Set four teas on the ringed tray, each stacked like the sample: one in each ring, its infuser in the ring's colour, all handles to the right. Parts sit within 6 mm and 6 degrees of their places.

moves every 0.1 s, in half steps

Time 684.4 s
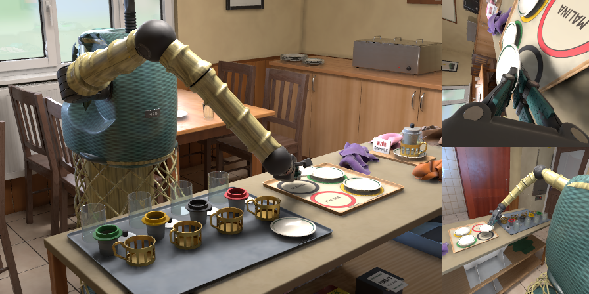C517 R560652667533547582482588456005e455540627

R512514526e515516506
R506510511e506510501
R503504504500500500500e502504500
hold
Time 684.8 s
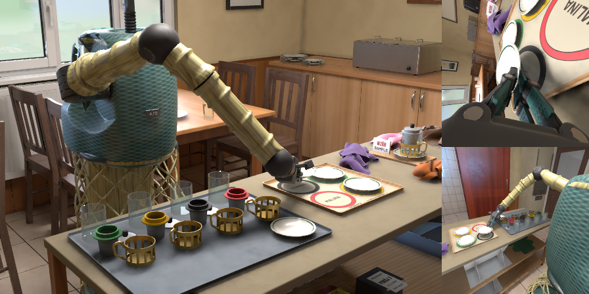C517 R561654669533547582483588456005e458542628

hold
hold
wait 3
R498498498
hold
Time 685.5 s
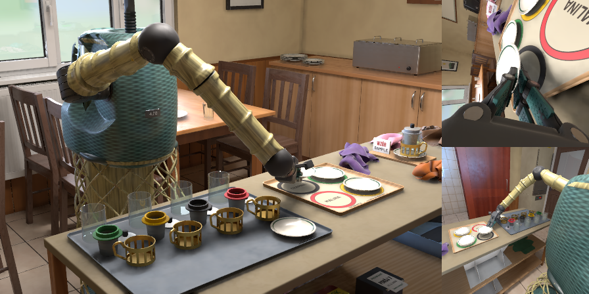C517 R561654669533547582483588456005e458542628

hold
hold
R500510502
R500520502
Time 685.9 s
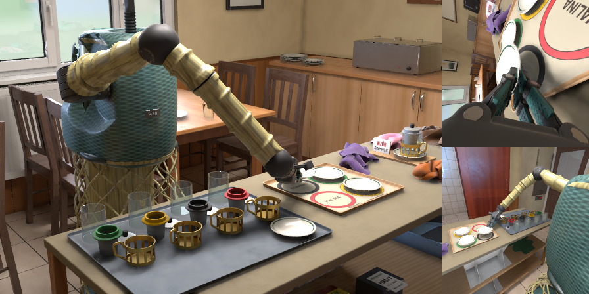C517 R561656669532547582483588456005e458542628

R501524504
R500524502
R498524502
R498524502
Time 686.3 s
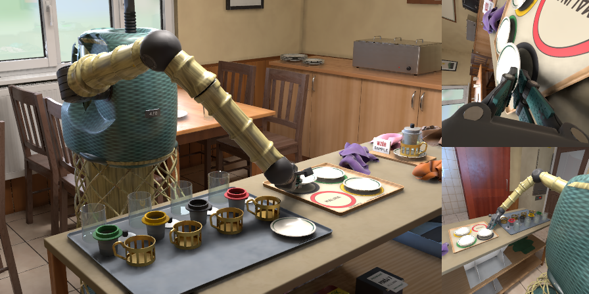C517 R561661669533547582483588456005e459547627

R500520500
R500516500
R500510500
R500506500
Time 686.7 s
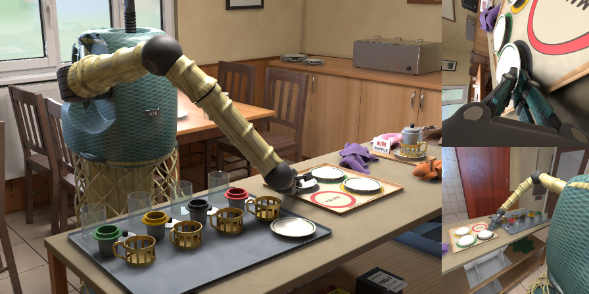C517 R561664670533547582483588456005e460550626

hold
hold
hold
R500496502500500500510
R501494504
